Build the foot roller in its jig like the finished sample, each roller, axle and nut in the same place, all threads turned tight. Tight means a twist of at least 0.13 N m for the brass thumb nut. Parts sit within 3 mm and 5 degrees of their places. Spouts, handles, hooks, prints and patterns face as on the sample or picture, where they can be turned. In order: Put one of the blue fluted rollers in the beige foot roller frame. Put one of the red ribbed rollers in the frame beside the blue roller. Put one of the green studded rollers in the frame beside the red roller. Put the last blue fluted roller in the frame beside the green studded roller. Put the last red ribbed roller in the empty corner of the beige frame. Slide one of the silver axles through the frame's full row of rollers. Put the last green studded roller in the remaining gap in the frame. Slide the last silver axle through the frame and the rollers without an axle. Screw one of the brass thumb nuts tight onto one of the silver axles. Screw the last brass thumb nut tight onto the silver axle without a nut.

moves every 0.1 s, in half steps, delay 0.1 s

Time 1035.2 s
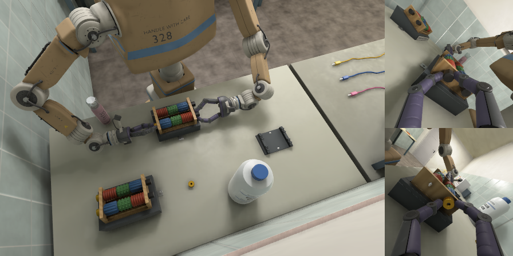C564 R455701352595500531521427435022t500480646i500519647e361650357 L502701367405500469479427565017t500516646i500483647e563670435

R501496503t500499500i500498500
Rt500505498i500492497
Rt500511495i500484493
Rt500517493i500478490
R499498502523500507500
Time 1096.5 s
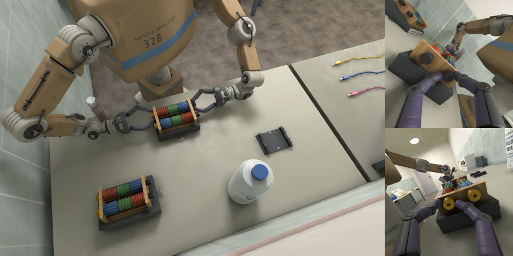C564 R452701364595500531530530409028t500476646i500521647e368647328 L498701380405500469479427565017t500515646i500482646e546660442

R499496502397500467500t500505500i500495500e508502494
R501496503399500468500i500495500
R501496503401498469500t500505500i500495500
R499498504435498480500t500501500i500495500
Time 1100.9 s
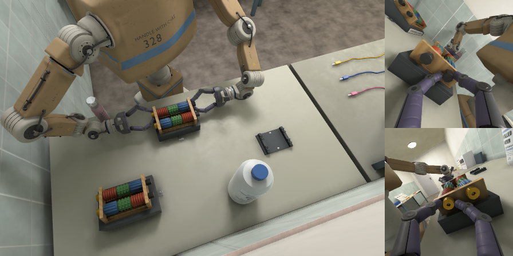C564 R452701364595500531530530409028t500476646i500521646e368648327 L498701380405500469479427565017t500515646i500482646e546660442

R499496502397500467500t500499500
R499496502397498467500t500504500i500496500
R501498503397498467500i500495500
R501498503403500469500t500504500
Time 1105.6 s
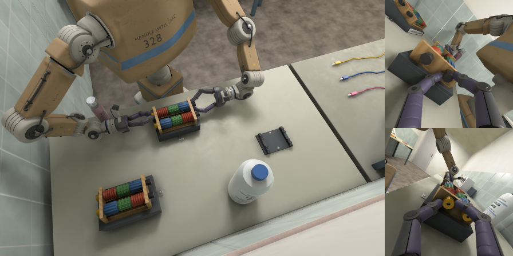C564 R452701364595500531526447419022t500479647i500518647e368648328 L498701380405500469479427565015t500514645i500482646e546660442

R501498503531500510500t500508497i500491497
R501498504532500510500t500522491i500474487
R501498504532500510500t500533482i500459473
R499498502532500510500t500535480i500455468
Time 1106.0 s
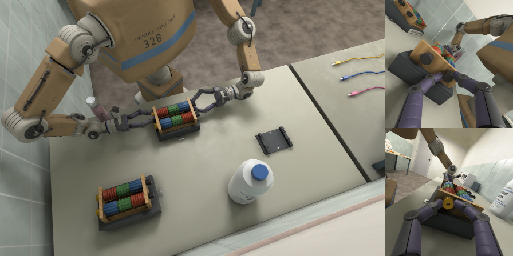C564 R452701364595500531529470409017t500482646i500516646e368648328 L498701380405500469479427565015t500514645i500482646e546660442

R499498502532500510500
R499496502531500510500
R499496502523500507500
R499498502489500496500 L499496504
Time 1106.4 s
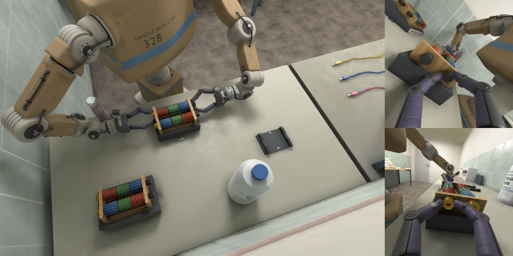C564 R452701364595500531531490405016t500482645i500516646e368648328 L498701380405500469479427565015t500514645i500482646e546660442

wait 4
Rt500519492i500472486 Lt500482491i500529486
Rt500502499i500497499 Lt500498499i500503499
Rt500498500i500502500 Lt500502500i500498500
Rt500496500i500504500 Lt500504500i500496500
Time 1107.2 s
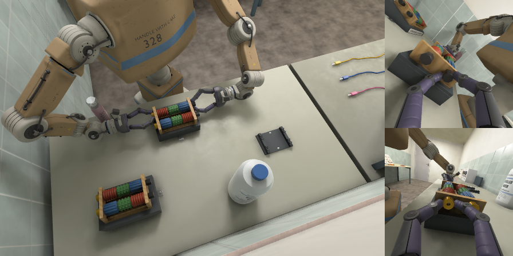C564 R452701364595500531530483406019t500481646i500517646e368648328 L498701380405500469479427565018t500515646i500481646e546660442

Rt500495500i500507500 Lt500504500i500496500
Rt500494500i500507500
Rt500497500i500505500
hold
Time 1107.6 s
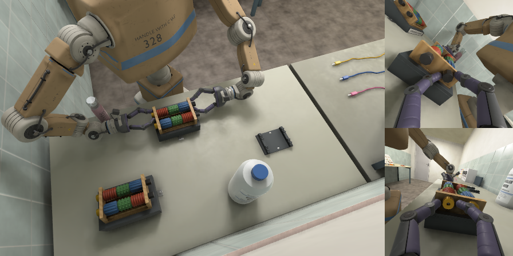C564 R452702364595500531530483406031t500475646i500523646e368648328 L498701380405500469479427565025t500519646i500477646e546660442

hold
L501498503i500499500
R495496503 L505498504
R489496501 L512496508
R480490496t500492500i500509500 L524488510t500513500i500490500
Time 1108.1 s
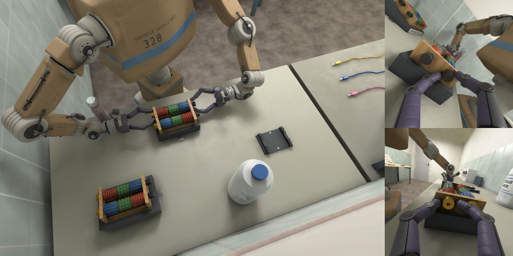C564 R451701364595500531530483406033t500475646i500524646e367648328 L498701380405500469479427565027t500520646i500477646e546660442

R471478493 L534476506i500491500
R465460491 L541462503
R461444490i500503500 L545444497t500505500
R463436490 L544436495
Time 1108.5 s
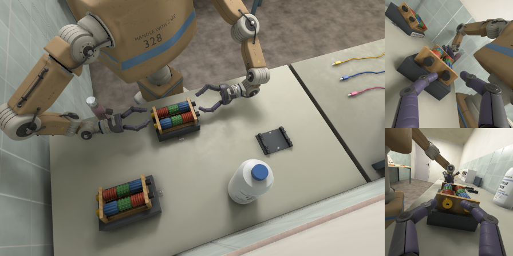C564 R446697362595500531530483406048t500468646i500532646e365641328 L506697380405500469478427565047t500532646i500469646e550656443

R469436492 L538436493
R475446494 L532444493
R482462498 L520460496
R489476501 L511476499
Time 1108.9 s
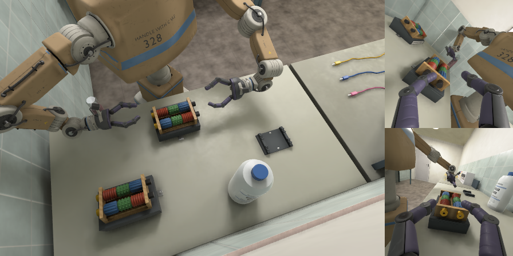C564 R439684360595501531530483406049t500467646i500533646e361627327 L514684378405500469478427565049t500533646i500468646e555648443

R497488501 L503488503
hold
hold
hold
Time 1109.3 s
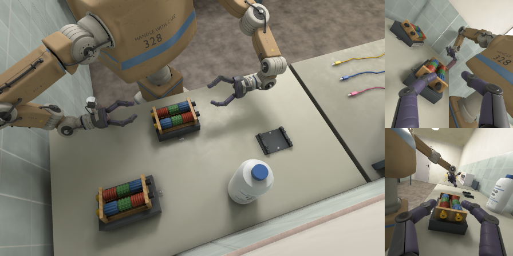C564 R437681359595500531530483406049t500467646i500533646e361624327 L516681378405500469479427565049t500533646i500468646e556646442

hold
hold
hold
hold
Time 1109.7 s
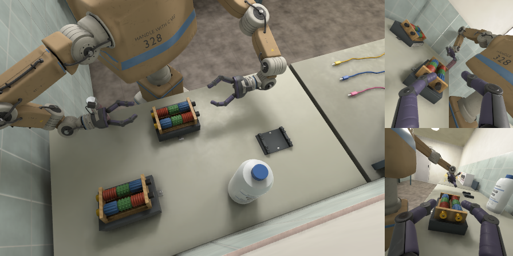C564 R437681359595500531530483406049t500467646i500533646e361624327 L516681378405500469479427565049t500533646i500468646e556646442

hold
hold
hold
hold
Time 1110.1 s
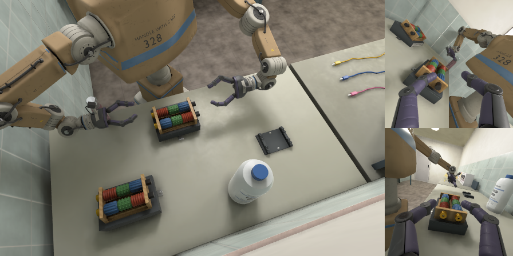C564 R437681359595500531530483406049t500467646i500533646e361624327 L516681378405500469479427565049t500533646i500468646e556646442

done
